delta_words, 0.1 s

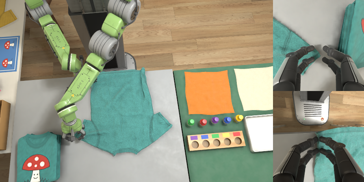R -254 1152 458, 22 97 6, 97 -23 12, 0, tips 19 -7 147, 18 9 148, -18 10 146, -18 -6 146. L -310 1119 132, -7 94 -35, -96 -15 -22, 22, tips 19 19 147, 18 -19 147, -18 -19 147, -18 19 147. Base. Camera 1179, 0 95 32, 100 0 0

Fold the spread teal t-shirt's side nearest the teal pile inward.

R right 0t499532479i500455465m500458470r500542467 L left 3 down 6 near 2 cw 2 tipright 2 close 1i500500500m500500500r500500500 B500500500
